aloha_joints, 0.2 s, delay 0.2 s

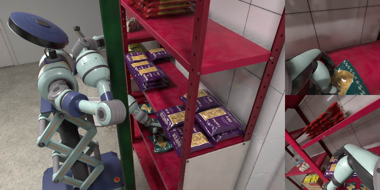R joints 107 58 -38 141 -85 70 -55, 298 -65 1337, 4 92 -40, 100 -2 6, 96, tips 15 -12 123, 21 106 124, 4 106 125, -13 107 122. L joints 49 -8 -89 39 7 -26 102, 601 -161 611, 7 -46 -88, -100 -2 -7, 57, tips 15 -11 124, 23 -82 125, 6 -83 125, -10 -40 66. Torso joints 363. Camera 163 -1188 1792, 24 77 -59, 95 -31 -3
[0.847, -0.138, -1.547, 0.684, 0.129, -0.458, 1.774, 0.59, 0.015, -0.011, 0.124, 0.023, -0.082, 0.125, 0.006, -0.083, 0.125, -0.010, -0.040, 0.066, 1.861, 1.007, -0.659, 2.466, -1.484, 1.214, -0.962, 1.00, 0.015, -0.012, 0.123, 0.021, 0.106, 0.124, 0.004, 0.106, 0.125, -0.013, 0.107, 0.122, 0.363]

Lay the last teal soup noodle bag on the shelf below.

[0.901, 0.044, -1.540, 1.148, 0.168, -0.745, 1.782, 0.68, 0.015, -0.006, 0.124, 0.023, -0.088, 0.125, 0.006, -0.088, 0.125, -0.010, -0.040, 0.066, 1.861, 1.007, -0.659, 2.467, -1.484, 1.214, -0.961, 1.00, 0.015, -0.012, 0.123, 0.021, 0.106, 0.124, 0.004, 0.106, 0.125, -0.013, 0.107, 0.122, 0.363]
